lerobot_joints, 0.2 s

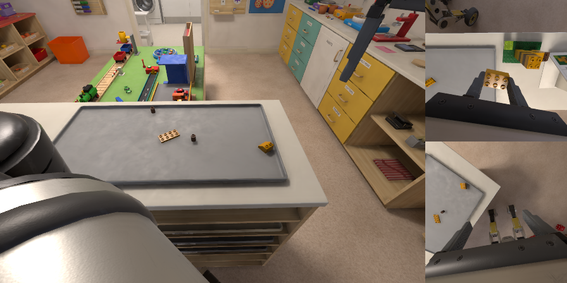R joints 125 10 -95 80 -56 97 -109, 403 8 317, 0 0 -100, 0 -100 0, 110. L joints 83 144 -71 98 -82 104 -17, 8 621 206, 1 -1 -100, -47 88 -1, 46. Torso joints 356. Base. Head 40 46. Camera 102 52 430, 53 45 -72, 64 -76 0
{"right_j1.pos": 124.9, "right_j2.pos": 10.1, "right_j3.pos": -94.7, "right_j4.pos": 80.0, "right_j5.pos": -56.3, "right_j6.pos": 97.4, "right_j7.pos": -109.2, "right_grip.pos": 100, "left_j1.pos": 83.4, "left_j2.pos": 144.2, "left_j3.pos": -71.1, "left_j4.pos": 97.6, "left_j5.pos": -81.9, "left_j6.pos": 103.9, "left_j7.pos": -16.6, "left_grip.pos": 42, "t1.pos": 355.6, "forward.pos": 0.0, "left.pos": 0.0, "turn_left.pos": 0.0, "pan.pos": 40.2, "tilt.pos": 45.8}

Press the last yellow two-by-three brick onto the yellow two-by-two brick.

{"right_j1.pos": 124.9, "right_j2.pos": 10.0, "right_j3.pos": -94.7, "right_j4.pos": 80.0, "right_j5.pos": -56.4, "right_j6.pos": 97.4, "right_j7.pos": -109.2, "right_grip.pos": 100, "left_j1.pos": 82.0, "left_j2.pos": 145.0, "left_j3.pos": -72.1, "left_j4.pos": 88.2, "left_j5.pos": -83.6, "left_j6.pos": 103.3, "left_j7.pos": -20.0, "left_grip.pos": 33, "t1.pos": 355.5, "forward.pos": 0.0, "left.pos": 0.0, "turn_left.pos": 0.0, "pan.pos": 40.0, "tilt.pos": 45.8}
